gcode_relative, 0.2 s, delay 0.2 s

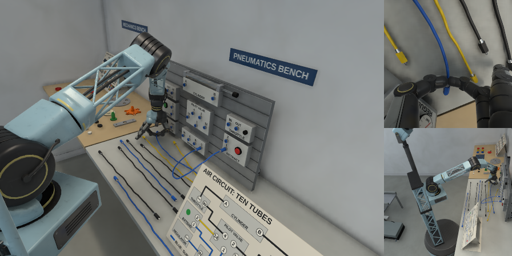R 897 69 34, 7 6 -100, -37 93 4, 0, tips 0 -12 158, 30 108 170, 0 8 161, -30 101 174. Base. Camera -202 -471 769, 84 25 -49, 31 -95 5

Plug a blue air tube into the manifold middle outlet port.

G91 G1 X-2.6 Y12.7 Z54.1
M100 (thumb) 0.0 1.9 -1.8
M100 (middle) 0.0 -1.6 -1.5
M100 (ring) 0.0 -2.3 1.1
